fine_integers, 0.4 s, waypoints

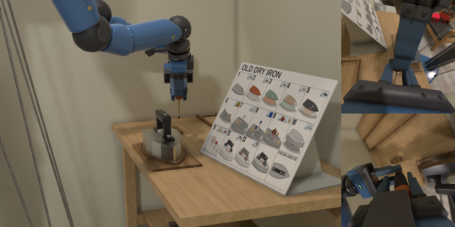R 528 164 984, 12 51 -85, -22 -83 -52, 50. L 532 181 952, -20 -76 -62, -97 25 0, 26. Base. Camera 72 -1555 1296, 23 95 -22, 97 -25 -3
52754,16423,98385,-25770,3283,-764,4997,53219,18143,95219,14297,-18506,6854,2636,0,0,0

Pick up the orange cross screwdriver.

52837,16702,97998,-25757,3290,-789,997,53208,18141,95250,14293,-18502,6858,44,-6,-4,0
